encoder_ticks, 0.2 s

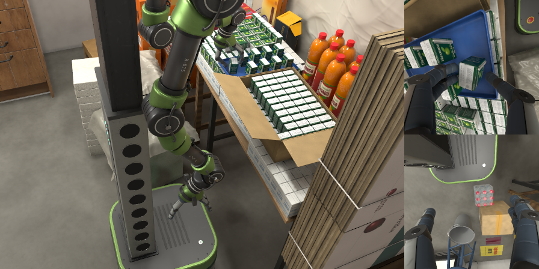R joints 1 -24 59 -1 -75 -1, 56 -221 700, 0 0 -100, 100 0 0, 126, tips 0 -75 146, 12 74 147, -12 74 147. L joints 14 -9 102 -9 -108 -32, 409 293 953, 36 -11 -93, -89 25 -38, 48, tips 0 33 145, 12 -32 147, -12 -32 147. Torso joints 842. Base. Camera -231 -987 1976, 26 64 -72, 94 -33 5
2062,1775,2716,2041,1198,2039,126,0,-75,146,12,74,147,-12,74,147,2208,1940,3211,1945,819,1686,48,0,33,145,12,-32,147,-12,-32,147,842,0,0,2048

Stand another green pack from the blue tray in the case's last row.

2062,1775,2716,2041,1198,2039,126,0,-75,146,12,74,147,-12,74,147,2213,1933,3218,1943,820,1681,48,0,33,145,12,-33,147,-12,-32,146,842,0,0,2048
